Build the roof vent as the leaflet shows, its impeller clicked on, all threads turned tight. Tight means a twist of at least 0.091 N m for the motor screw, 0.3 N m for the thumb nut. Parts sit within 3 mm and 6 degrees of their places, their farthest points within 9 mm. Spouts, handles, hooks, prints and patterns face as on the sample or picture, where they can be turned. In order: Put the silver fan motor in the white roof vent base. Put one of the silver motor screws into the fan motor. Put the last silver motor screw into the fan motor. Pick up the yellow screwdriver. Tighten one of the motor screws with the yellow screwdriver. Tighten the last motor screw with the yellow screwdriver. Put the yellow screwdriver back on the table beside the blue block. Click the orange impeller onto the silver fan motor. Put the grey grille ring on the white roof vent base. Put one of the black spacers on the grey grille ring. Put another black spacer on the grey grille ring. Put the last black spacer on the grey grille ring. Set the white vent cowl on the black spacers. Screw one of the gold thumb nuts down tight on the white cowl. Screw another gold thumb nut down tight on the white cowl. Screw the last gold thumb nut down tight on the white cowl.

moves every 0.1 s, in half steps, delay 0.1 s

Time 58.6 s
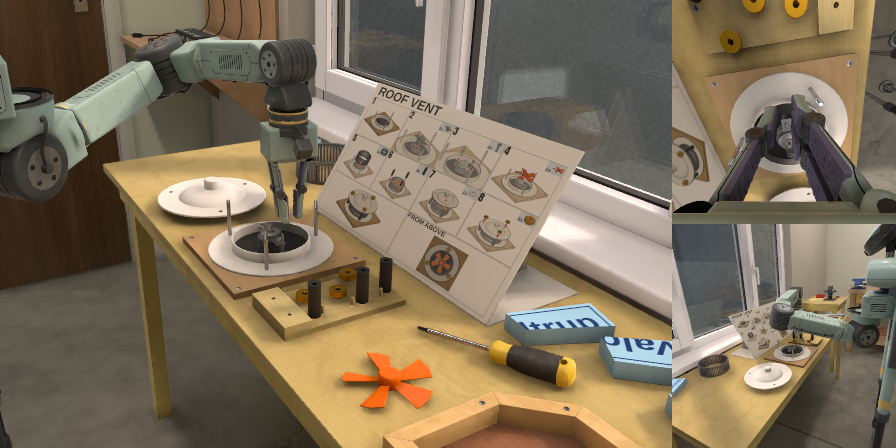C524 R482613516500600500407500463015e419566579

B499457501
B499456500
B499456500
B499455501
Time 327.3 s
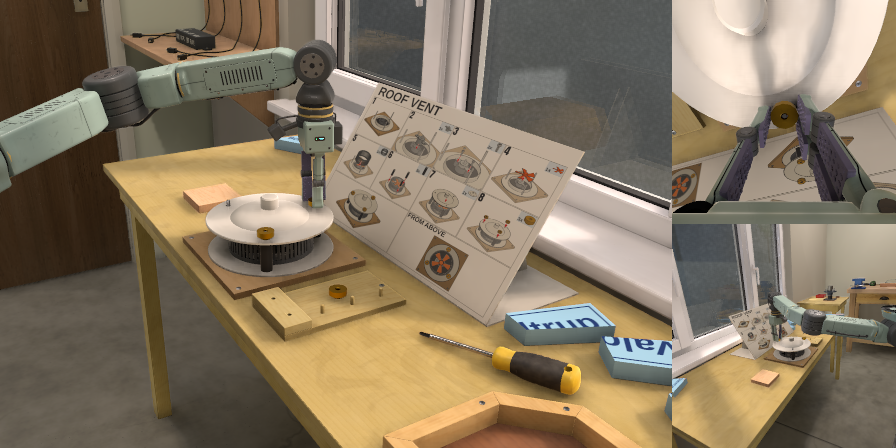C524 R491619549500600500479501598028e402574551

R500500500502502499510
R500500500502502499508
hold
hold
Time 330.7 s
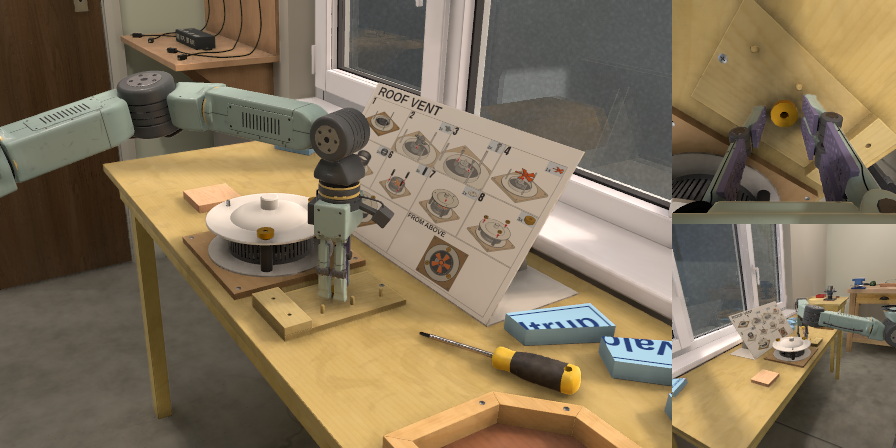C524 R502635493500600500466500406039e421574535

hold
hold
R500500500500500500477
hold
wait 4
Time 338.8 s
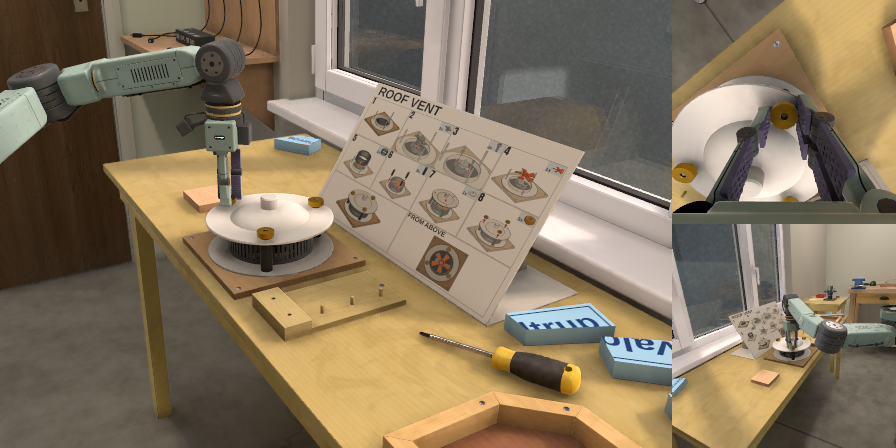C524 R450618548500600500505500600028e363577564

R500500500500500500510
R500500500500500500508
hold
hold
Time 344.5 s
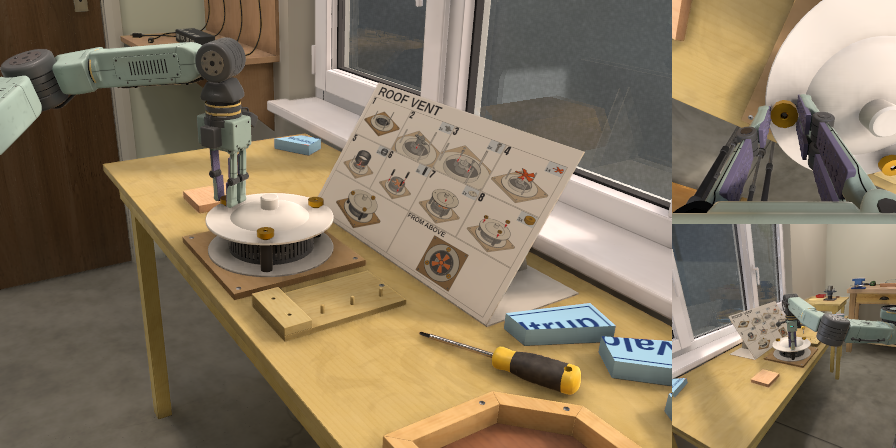C524 R450618548499600500580500440028e362571563

R503500501499610498500e497494499
R503500501499608498500
R503500501499606498500
R503500501500608500500e500500500
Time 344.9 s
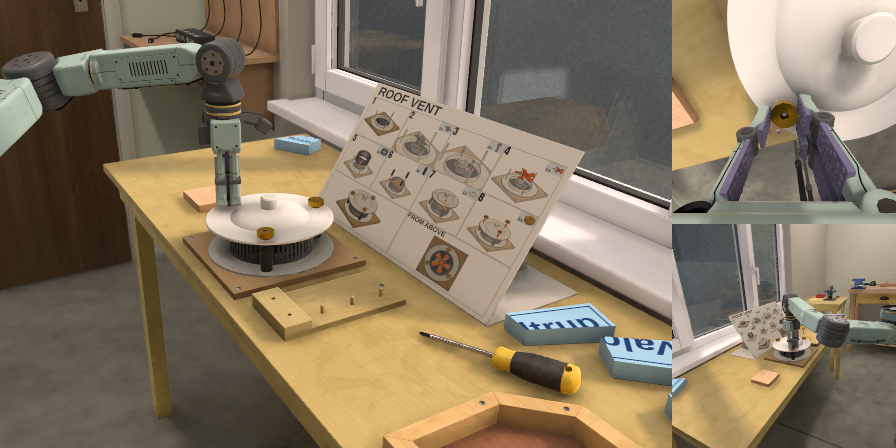C524 R450618548500600500523500403028e362572563

R503500501500608500500e495484497
R503500501499606498500
R502500499499608498500
R502500499500606500500e503506501
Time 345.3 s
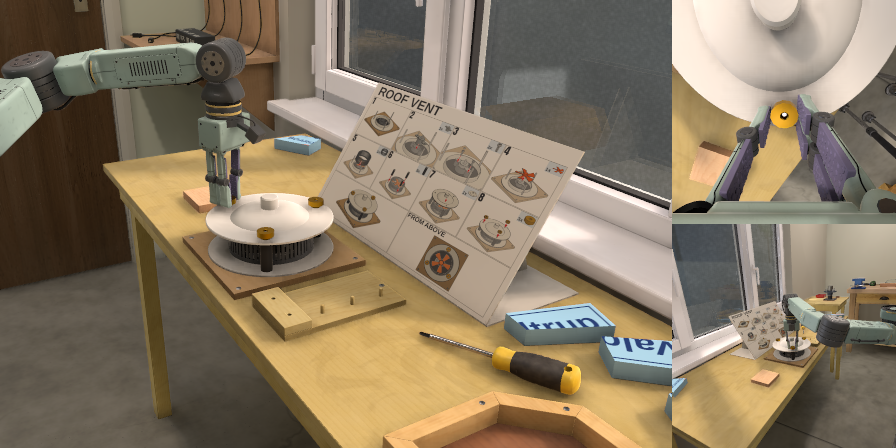C524 R450618548500600500438500421028e362572563

R502500499500606500500e499490498
R502500499500608500500
R502500499500608500500
R502500499500604500500e497492499
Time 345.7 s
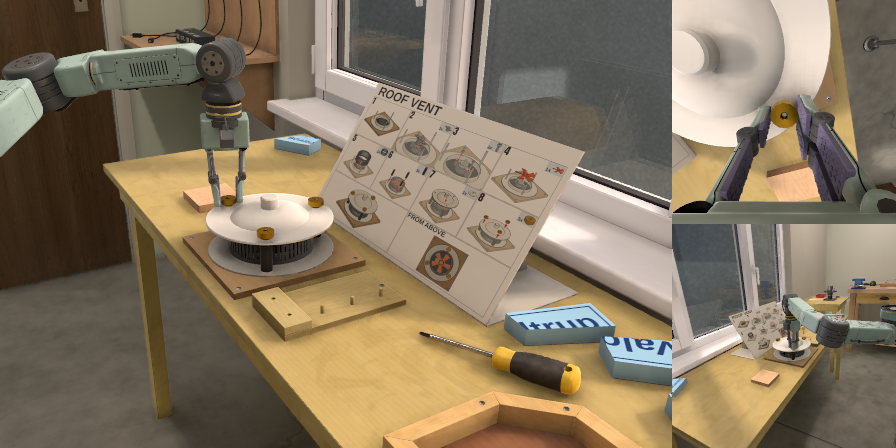C524 R450618548500600500401500490028e362572564

R502500499500606500500e497484497
R500500500500606500500
R500500500500608500500
R500500500500606500500
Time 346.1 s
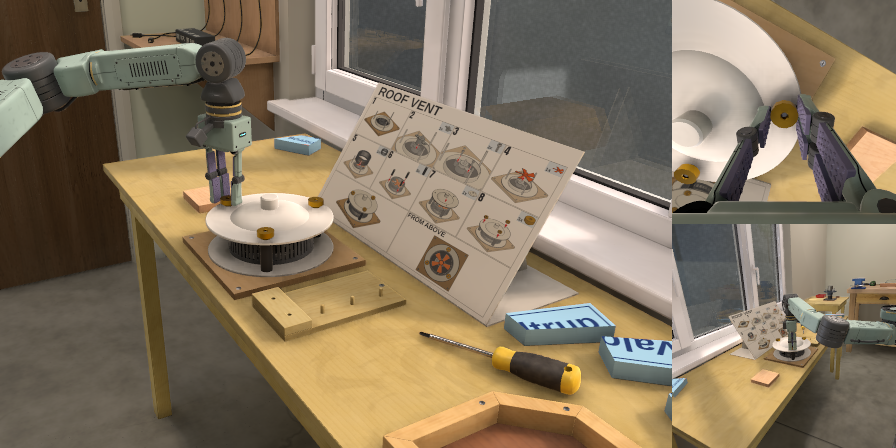C524 R450618548500600500417500556028e362572563

R500500500500606500500
R501500502500606500500
R501500502500584500500
R501500502500538500500
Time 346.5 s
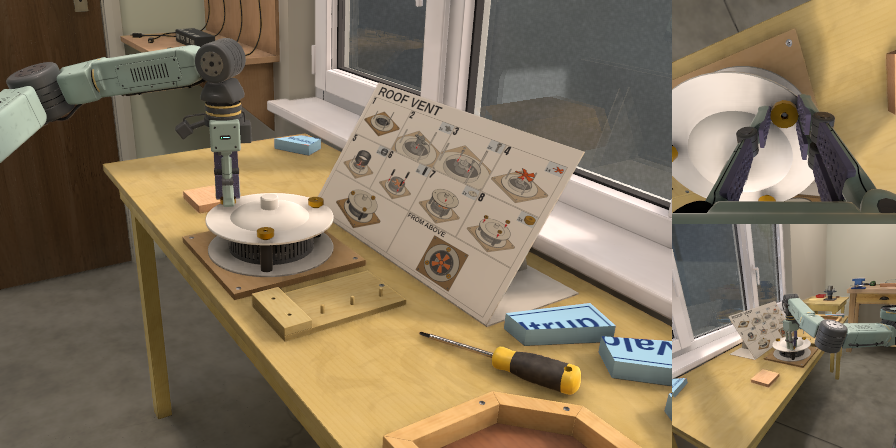C524 R450618548500600500492500600028e363577564

R501500502500510500500
hold
hold
R501500502500498500510
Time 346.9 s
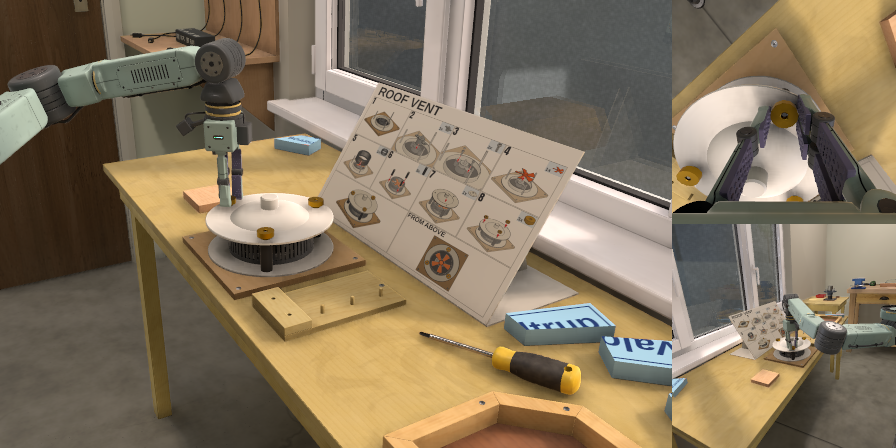C524 R450618548500600500510500600028e363577564

R501500502500498500508
hold
hold
R500500500500476500500
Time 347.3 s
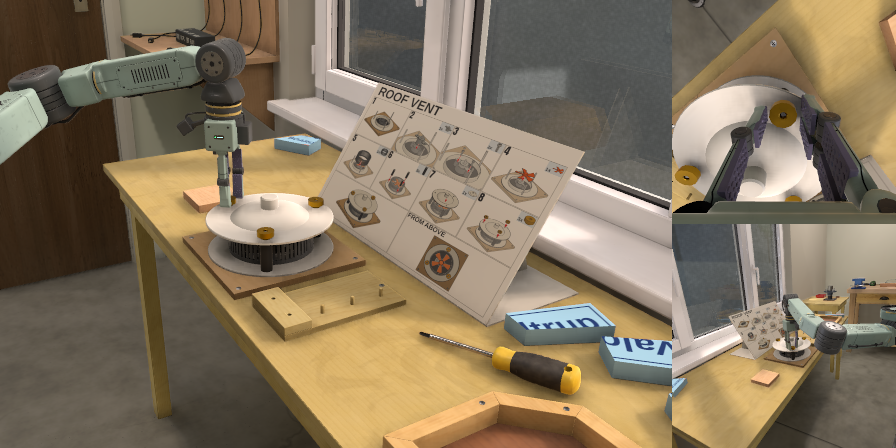C524 R450618548500600500509500600036e363577564

R500500500500434500500
R500500500500404500500e490464495
R500500500500398500500e486442490
R500498500500394500500
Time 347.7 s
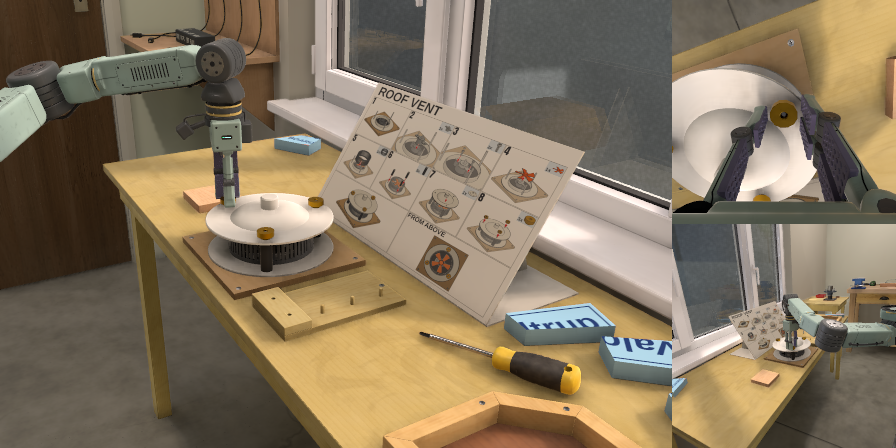C524 R450618548500600500477500597036e363574564

R500500500499392498500
R500500500499394498500
R500500500500396500500e499486496
R500500500500392500500
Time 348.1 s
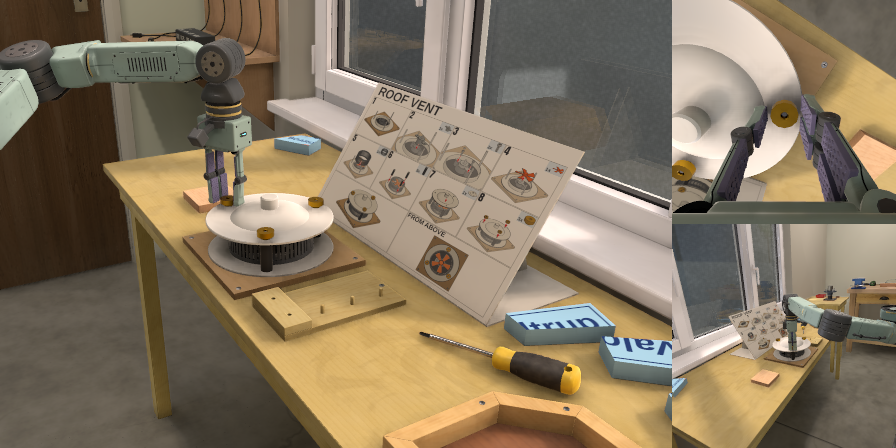C524 R450618548500600500410500544036e361565562

R500500500500394500500
R500500500500392500500
R500500500500394500500
R500500500499394498500e496486495
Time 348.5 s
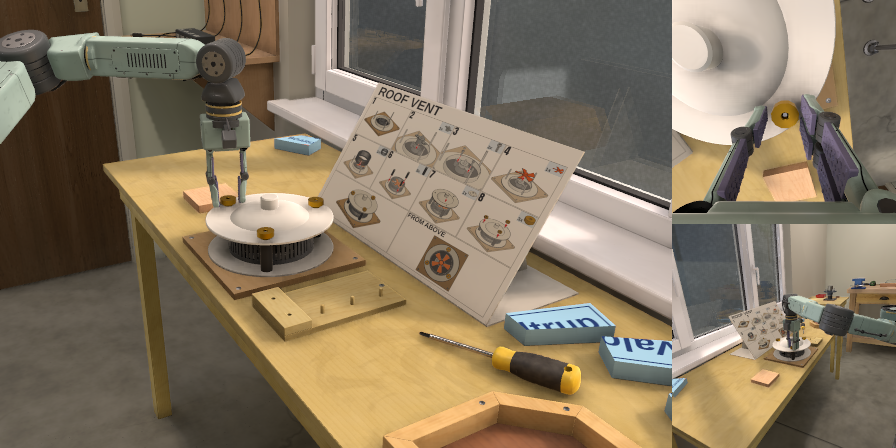C524 R450618548500600500406500466036e361561561

R501498502500396500500e498502501
R500500500500394500500e502516506
R500500500500392500500
R500500500500394500500e498502501
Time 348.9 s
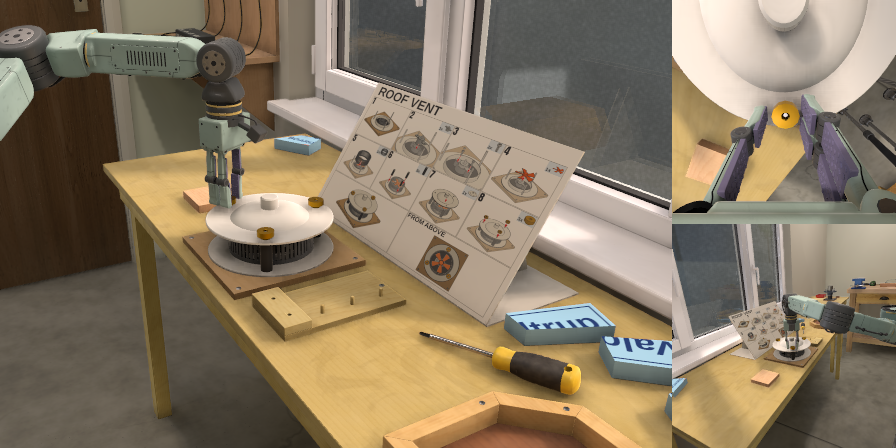C524 R450618548500600500459500409036e360560560

R500500500500394500500e500500500
R500502500500394500500e499494498
R500500500500396500500e499506503
R500500500500394500500
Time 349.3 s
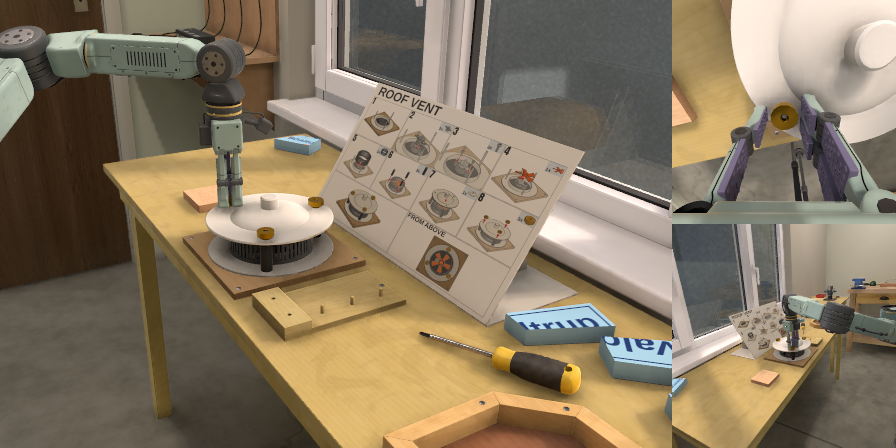C524 R450618548500600500527500404036e360559560

R500500500500394500500e497496499
R500498500500392500500e501504502
R499500498500394500500
R500500500500392500500e501494497
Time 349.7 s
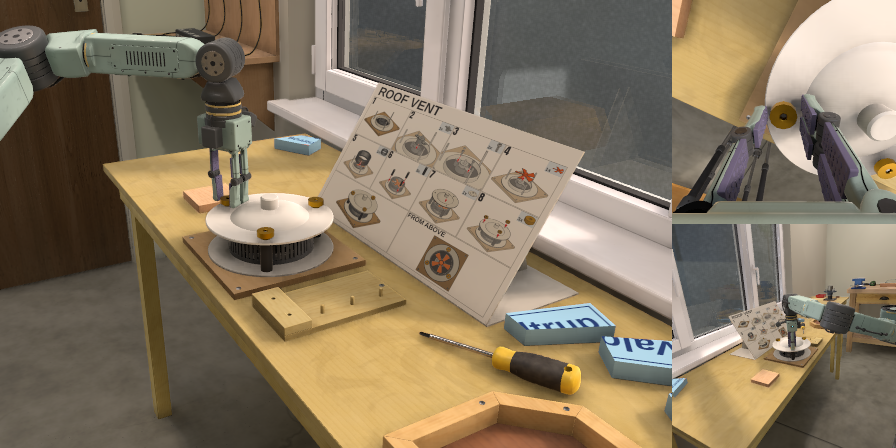C524 R450618548500600500592500460036e360560560

R500500500500394500500e501506502
R500502500500396500500
R500500500500396500500e502500499
R500498500500394500500e501506502
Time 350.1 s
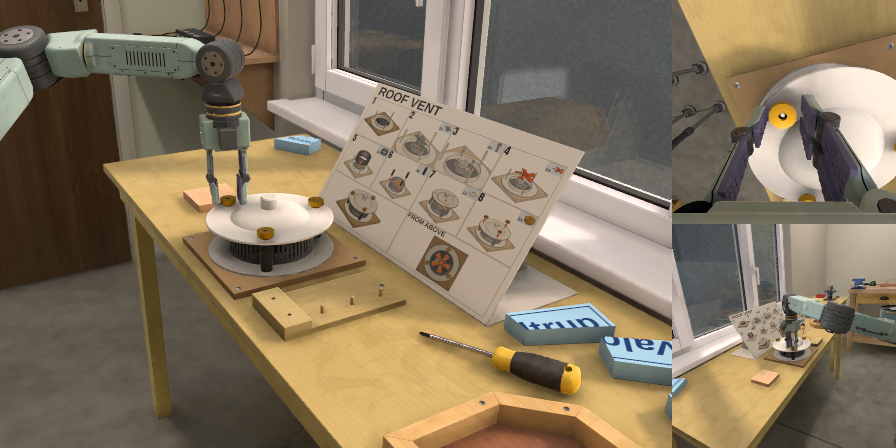C524 R450618548500600500596500529036e360559560

R500500500500396500500
R500500500500416500500
R499500498500460500500
R500500500
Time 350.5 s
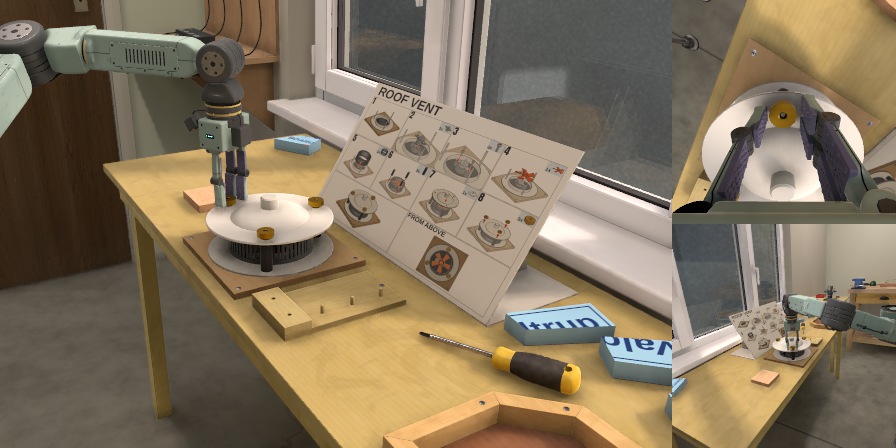C524 R450618548500600500543499590036e360557559

hold
hold
R500500500500500500480
hold
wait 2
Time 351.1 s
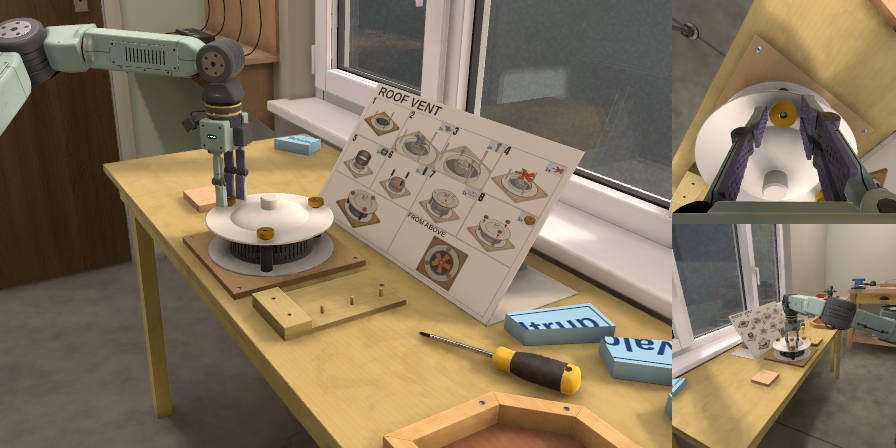C524 R450618548500600500539500592036e360556559

hold
hold
hold
hold
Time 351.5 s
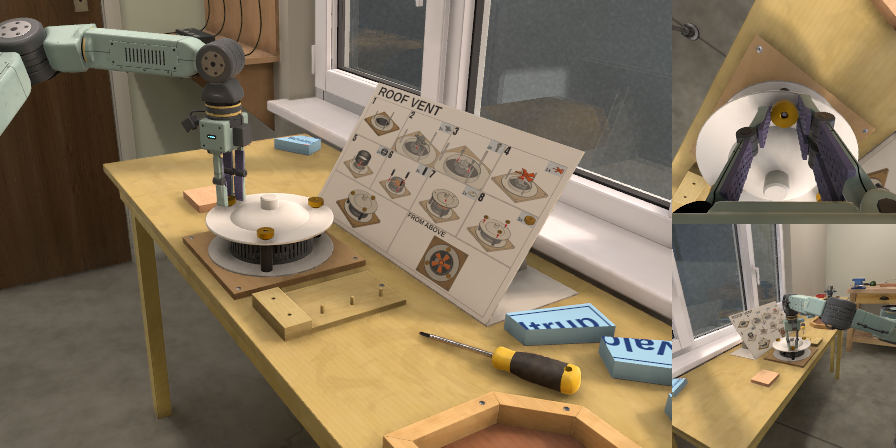C524 R450618548500600500539500592028e360556559

hold
R501500502500500500500
R501500502500524500500
R501500502500566500500
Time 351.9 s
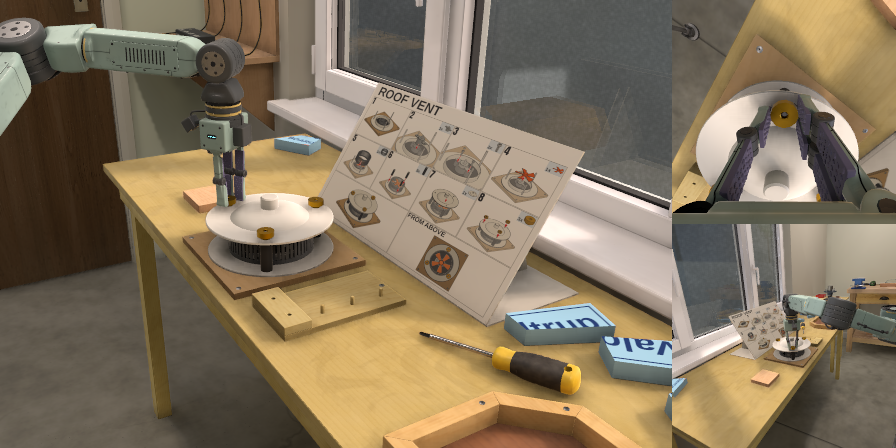C524 R450618548500600500539500592028e360556559

R501500502500596500500e502534512
R501500502500606500500
R501500502500610500500
R501500504500608500500
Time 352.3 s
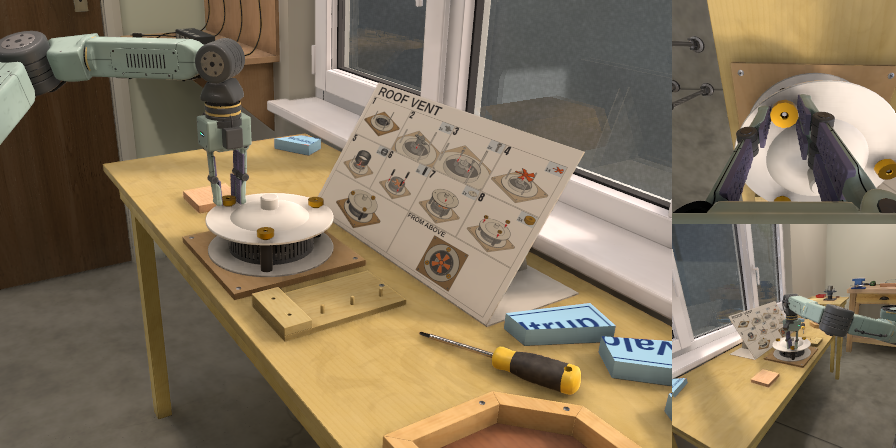C524 R450618548500600500590500544028e360562561

R501500504500608500500
R501500504500606500500
R503500503500606500500
R503500503500608500500e506530506
